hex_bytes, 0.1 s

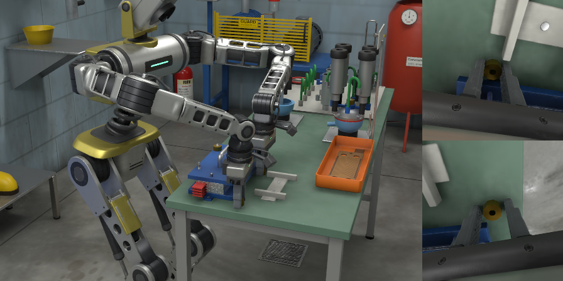R 73 710 1384, 0 100 0, -27 0 -96, 34. L 150 710 1584, 0 100 0, -39 0 -92, 24. Base. Camera 708, 0 36 93, 100 0 0

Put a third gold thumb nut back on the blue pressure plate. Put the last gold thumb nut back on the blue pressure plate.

800800800800800800FF5800800800800800800FF8800800800
